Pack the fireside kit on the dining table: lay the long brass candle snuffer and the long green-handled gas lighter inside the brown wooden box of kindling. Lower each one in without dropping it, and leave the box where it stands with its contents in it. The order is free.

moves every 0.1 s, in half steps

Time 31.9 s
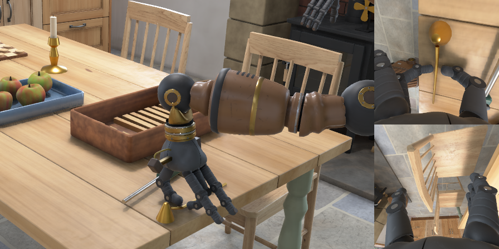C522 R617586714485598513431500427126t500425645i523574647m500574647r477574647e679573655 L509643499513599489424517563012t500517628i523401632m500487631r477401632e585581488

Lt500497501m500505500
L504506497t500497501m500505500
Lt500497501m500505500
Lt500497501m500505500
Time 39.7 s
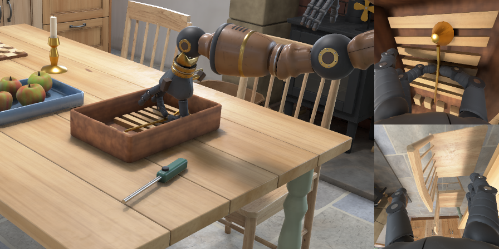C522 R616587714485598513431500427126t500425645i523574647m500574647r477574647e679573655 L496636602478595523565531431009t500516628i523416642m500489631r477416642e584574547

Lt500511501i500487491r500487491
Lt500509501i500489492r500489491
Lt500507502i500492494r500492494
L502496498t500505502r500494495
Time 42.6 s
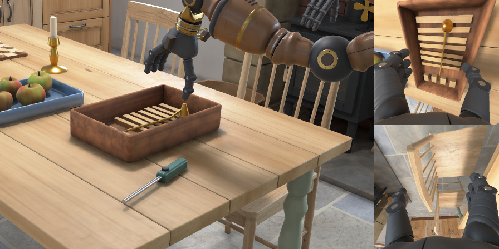C522 R616587714485598513431500427126t500425645i523574647m500574647r477574647e679573655 L497609595477595521566531432106t500563645i523439647m500439647r477439647e582575542

L507500410494490501500t500495500i500512500m500511500r500511500
L508500397494488503500t500495500i500512500m500511500r500511500
L509500391494488503500t500494499i500512500m500511500r500511500
L509502391494488501500t500492499i500512500m500511500r500511500
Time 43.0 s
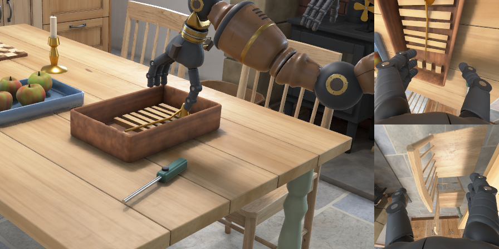C522 R616587714485598513431500427126t500425645i523574647m500574647r477574647e679573655 L499609573474595515571530437087t500557646i523454647m500452647r477452647e583584524

L509502391494486501500t500491499i500512500m500511500r500511500
L507502391494486503500t500490500i500512500m500512500r500512500
L508510393494488503500t500490500i500505500m500511500r500511500
L508520397496488501500t500490500i500505500m500505500r500505500
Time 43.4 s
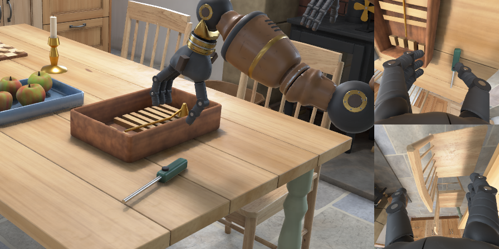C522 R616587714485598513431500427126t500425645i523574647m500574647r477574647e679573655 L501610549470595508577529443064t500547645i523467647m500466647r477466647e585586500

L508536417496490501500t500490500m500504500r500504500
L504548442496494501500t500488500
L503546469498496500500t500498500i500502500m500503500r500503500
L502538487t500495499i500504499m500505499r500504499
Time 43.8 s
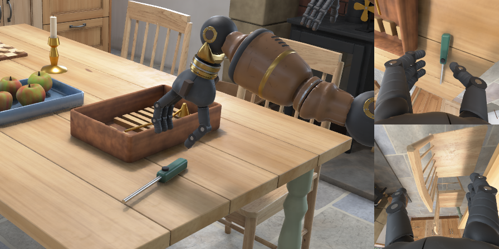C522 R616586714485598513431500427126t500425645i523574647m500574647r477574647e679573655 L502619535469595504580528447050t500536645i523469647m500469647r477469647e589585486

L501524496t500499500i500501500m500501500r500501500
L500512498t500494499i500502499m500502499r500502499
L500504500t500497500i500498500m500498500r500498500
Lt500497500
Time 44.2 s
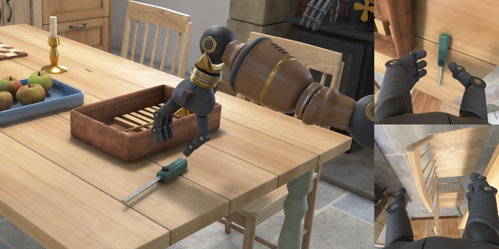C522 R616586714485598513431500427126t500425645i523574647m500574647r477574647e679573655 L502623535469595504580528447044t500533645i523471646m500472646r477471646e590586486

hold
hold
L500512500
L498526500
L498538500500498500500
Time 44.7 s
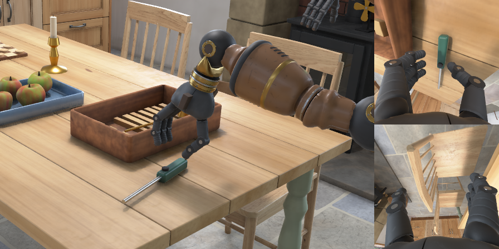C522 R616586714485598513431500427126t500425645i523574647m500574647r477574647e679573655 L502626535469595504580528447044t500532645i523469646m500470647r477470646e590587486

L500544502
L500540500
L500532500t500496500i500504500m500504500r500504500
L500522500m500505500r500505500
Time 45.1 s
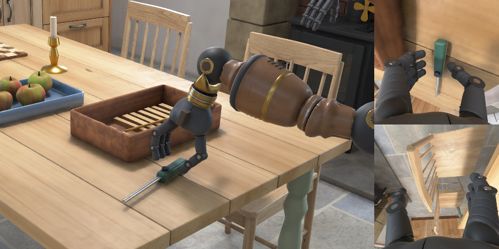C522 R616587714485598513431500427126t500425645i523574647m500574647r477574647e679573655 L502635535469595504580528448043t500531645i523470646m500470647r477470646e592591488

L502514498t500495500i500504500m500505500
L500506500t500496500i500504500m500505500r500505500
Lt500496500i500504500m500505500r500505500
Lt500496500i500504500m500505500
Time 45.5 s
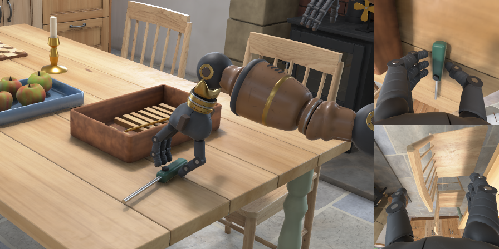C522 R616587714485598513431500427126t500425645i523574647m500574647r477574647e679573655 L502637535469595504580528448032t500526645i523475646m500477646r477476646e593591489

Lt500496500i500504500m500505500r500505500
Lt500496500i500504500m500505500r500504500
Lt500496500i500504500m500505500r500504500
Lt500496500i500504500m500505500r500505500
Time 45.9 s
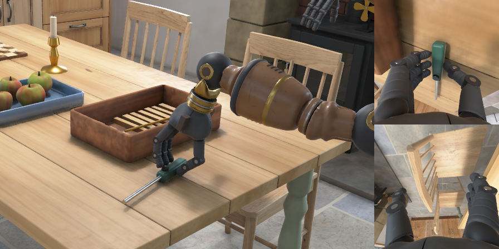C522 R616587714485598513431500427126t500425645i523574647m500574647r477574647e679573655 L502637535469595504580528448023t500523645i523480646m500482647r477481646e593591489

Lt500501500i500504500m500500499
Li500504500m500500499r500505500
Lt500499500i500499500m500502500r500501500
Lt500492498i500500499m500504499r500502499
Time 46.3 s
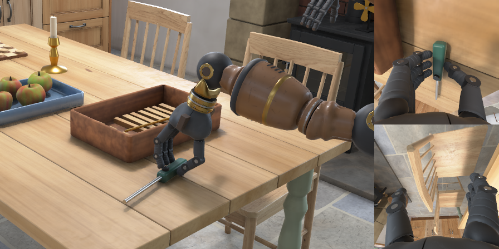C522 R616586714485598513431500427126t500425645i523574647m500574647r477574647e679573655 L502637535469595504580528448023t500524645i523482646m500482647r477484647e593591489

Lt500487496i500503499m500507499r500503498
Lt500485495i500506498m500508498r500506498
L502492500t500487496
L502480500m500508497
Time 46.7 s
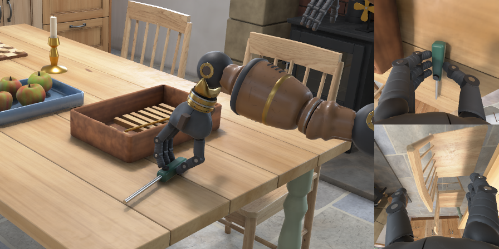C522 R616587714485598513431500427126t500425645i523574647m500574647r477574647e679573655 L502636535469595504580528448020t500521645i523482646m500483647r477484647e593591488

L500462500
L500446500r500506498
L500426510
L499412527502502502500
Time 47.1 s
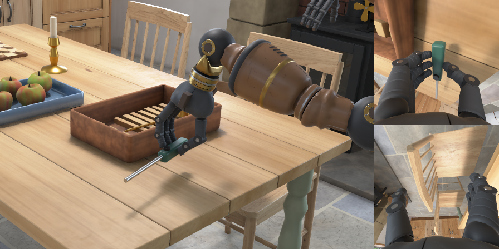C522 R616586714485598514431500427126t500425645i523574647m500574647r477574647e679573655 L502622537469595504580529448020t500521645i523482646m500483646r477484647e590588488

L493412556503504504500
L493426587503506504500
L491452609505508505500
L490476619505508507500
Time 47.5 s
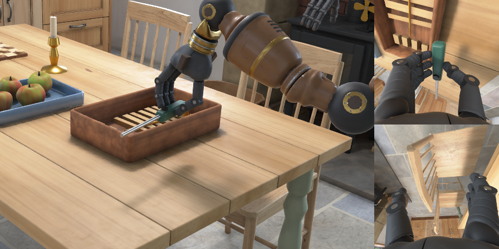C522 R616587714485598514431500427126t500425645i523574647m500574647r477574647e679573655 L499609557466594509576533445020t500521645i523482646m500483646r477484646e585587505

L491492623505508507500
L489496624505508507500
L489498622506508509500
L491498623506508509500
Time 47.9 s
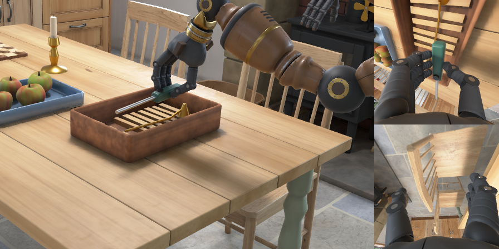C522 R616587714485598514431500427126t500425645i523574647m500574647r477574647e679573655 L496608585462591515571539441020t500521645i523482646m500483646r477484646e586586530

L491498623506508509500
L490500619506508509500
L490506603505508507500
L492510585505506505500
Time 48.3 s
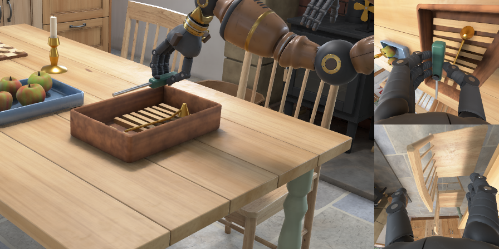C522 R616587714485598513431500427126t500425645i523574647m500574647r477574647e679573655 L494609610458589520565545438020t500521645i523482646m500483646r477484646e587577550

L495518556503504506500
L498524533
L496522513
L498512502502500502500
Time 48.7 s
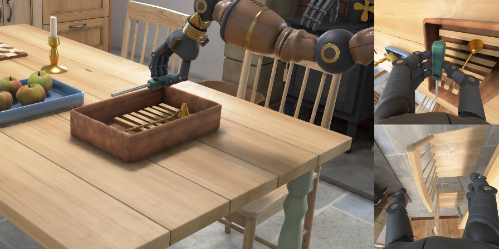C522 R616587714485598513431500427126t500425645i523574647m500574647r477574647e679573655 L493613617457588522563546438020t500521645i523482646m500483646r477484646e587573556

L500506498
hold
hold
hold
L502512498
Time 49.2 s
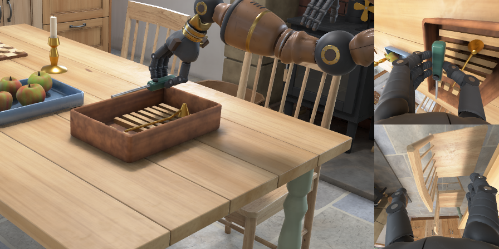C522 R616587714485598513431500427126t500425645i523574647m500574647r477574647e679573655 L493614617457587522563547438020t500521645i523482646m500483646r477484646e588574555

L500524498
L500538500
L500546500
L502550500
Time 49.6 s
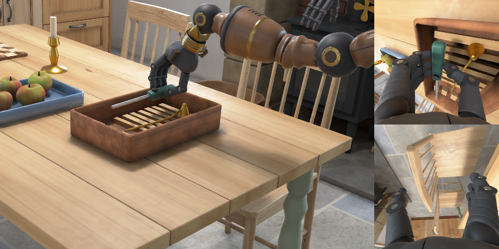C522 R616587714485598513431500427126t500425645i523574647m500574647r477574647e679573655 L493622617457587522563547438020t500521645i523482646m500483646r477484646e588575555

L502542500
L502532498
L500524498
L500516500
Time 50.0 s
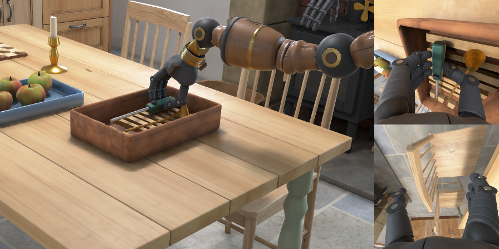C522 R616587714485598513431500427126t500425645i523574647m500574647r477574647e679573655 L493630617457587522563547438020t500521645i523482646m500483646r477484646e589575556

L500508500
hold
hold
Lt500492497i500503499m500505498r500504498
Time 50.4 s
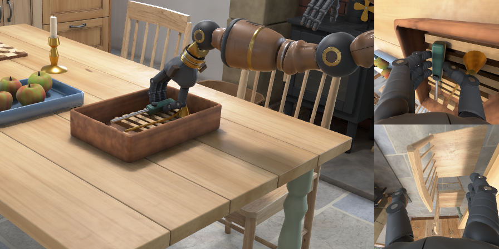C522 R616586714485598513431500427126t500425645i523574647m500574647r477574647e679573655 L493631617457587522563547438020t500521645i523482646m500483646r477484646e589575556

Lt500498500i500501500m500501500r500501500
Lt500501500i500499500m500499500r500499500
Lt500503500i500498500m500498500r500498500
Lt500504500i500497500m500497500r500497500
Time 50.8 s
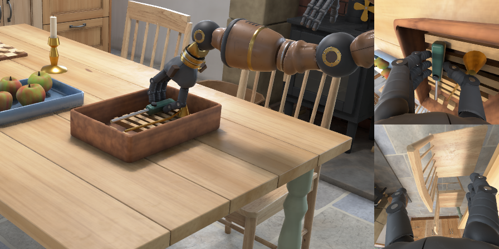C522 R616587714485598513431500427126t500425645i523574647m500574647r477574647e679573655 L493631617457587522563547438023t500522645i523481646m500481647r477482647e589575556

Lt500505500i500495500m500494500r500494500
Lt500506500m500494500r500493500
Lt500506500m500496500r500495500
Lt500506500
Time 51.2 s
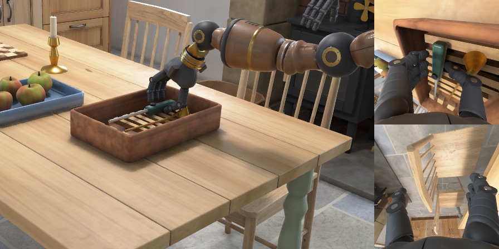C522 R616587714485598513431500427126t500425645i523574647m500574647r477574647e679573655 L493631617457587522563547438032t500525644i523476646m500475647r477476647e589575556

Lt500506501
L500498500i500499500
L500488500t500505501
L500472500
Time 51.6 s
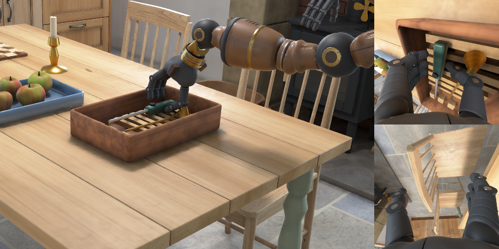C522 R616587714485598513431500427126t500425645i523574647m500574647r477574647e679573655 L493629617457587522563547438037t500530645i523475646m500475647r477475647e589575556

L500448498t500499500
L502428498t500504500i500493500m500493500r500493500
L508410497500500498500t500509500i500487500m500487500r500487500
L517400491499498496500
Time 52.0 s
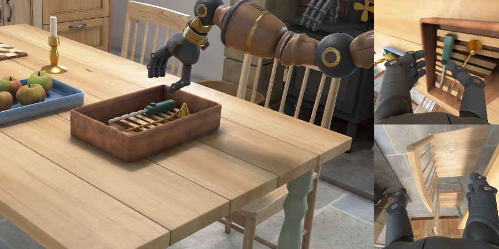C522 R616587714485598513431500427126t500425645i523574647m500574647r477574647e679573655 L494612616457588522564546438050t500535645i523467646m500467647r477467647e588575555

L535406478499498492500
L553420464498498486500
L567434454495498485500
L569448453495498485500
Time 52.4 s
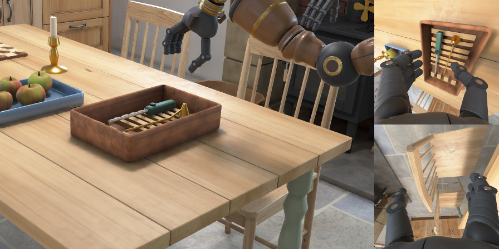C522 R616587714485598513431500427126t500425645i523574647m500574647r477574647e679573655 L506595608465591520568540439059t500539645i523462646m500462647r477462647e588579551

L558464461497498484500
L540478475498500488500
L518490489
L505498495
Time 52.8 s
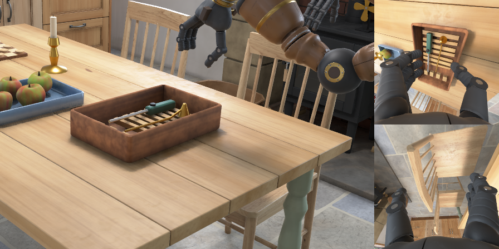C522 R616586714485598513431500427126t500425645i523574647m500574647r477574647e679573655 L514591604470594519571535438059t500539645i523462646m500462647r477462647e589582548

hold
hold
hold
hold
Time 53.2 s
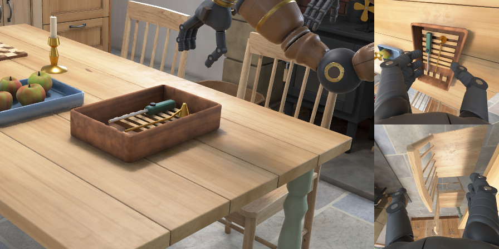C522 R616586714485598513431500427126t500425645i523574647m500574647r477574647e679573655 L514591603471594519571534438059t500539645i523462646m500462647r477462647e589581548

hold
hold
hold
hold
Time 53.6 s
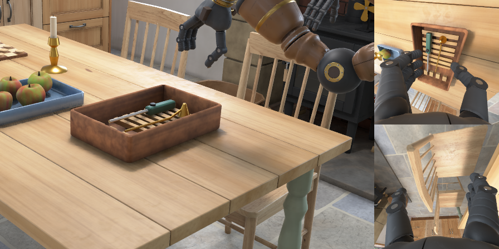C522 R616587714485598513431500427126t500425645i523574647m500574647r477574647e679573655 L514591603471594519571534438059t500539645i523462646m500462647r477462647e589581548

done
